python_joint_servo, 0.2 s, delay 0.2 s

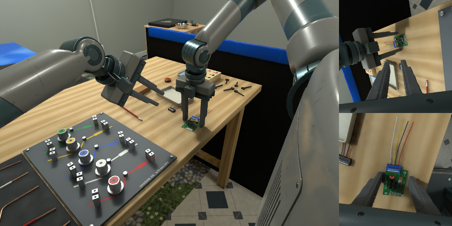R joints -38 125 18 137 90 -56 -20, 406 -372 16, 0 -5 -100, -100 10 0, 62. L joints 89 10 -82 101 104 -51 72, 477 -237 163, -20 -72 -67, 17 65 -74, 26. Torso joints 582. Camera 161 215 467, 43 -72 -55, -86 -50 -1
right.servo_j([-0.669, 2.177, 0.312, 2.387, 1.566, -0.975, -0.351])
right.gripper.move(0.062)
left.servo_j([1.551, 0.180, -1.437, 1.771, 1.814, -0.891, 1.254])
left.gripper.move(0.026)
torso.move(0.582)

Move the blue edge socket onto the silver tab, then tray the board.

right.servo_j([-0.693, 2.171, 0.324, 2.383, 1.551, -0.976, -0.344])
left.servo_j([1.551, 0.180, -1.437, 1.769, 1.816, -0.892, 1.252])
